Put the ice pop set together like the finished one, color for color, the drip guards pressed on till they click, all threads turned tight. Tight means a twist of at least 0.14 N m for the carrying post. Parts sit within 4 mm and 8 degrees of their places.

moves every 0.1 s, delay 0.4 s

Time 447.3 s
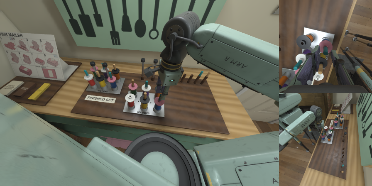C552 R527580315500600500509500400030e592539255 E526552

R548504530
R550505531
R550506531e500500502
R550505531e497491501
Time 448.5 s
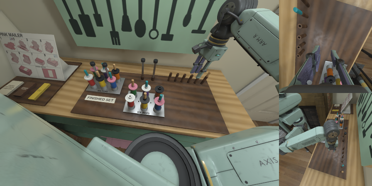C552 R580578347499600499509499400030e593543261 E526552

R547506530
R542507528
R528511519
R515513511
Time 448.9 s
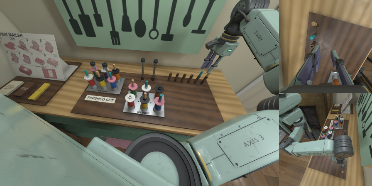C552 R601580360499600499509499400030e591546273 E526552

R506509505
R502503502
hold
hold
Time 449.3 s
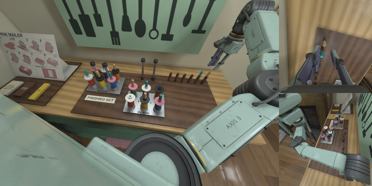C552 R616584369499600499509499400030e585548288 E526552

R500506500
R500513500
R501524500
R501529501
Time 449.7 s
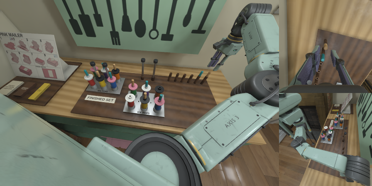C552 R617586370500600499509499400030e585549289 E526552

R501527501
R500519500500500500470
R500509499
R500504500
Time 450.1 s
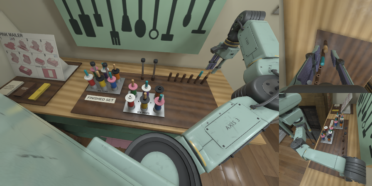C552 R617592370500600499509499400030e587551288 E526552

hold
hold
hold
R500492501
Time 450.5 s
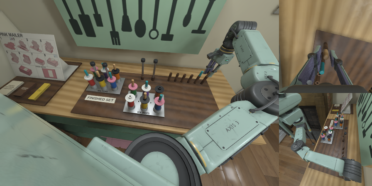C552 R617599370500600499509499400019e588556286 E526552

R500481501
R500465501501500500500
R499452500
R498445499
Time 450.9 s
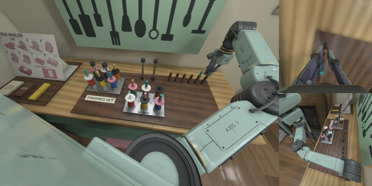C552 R617599370500600499509499400011e588556286 E526552

R494446498
R483454494
R471463488
R460478483
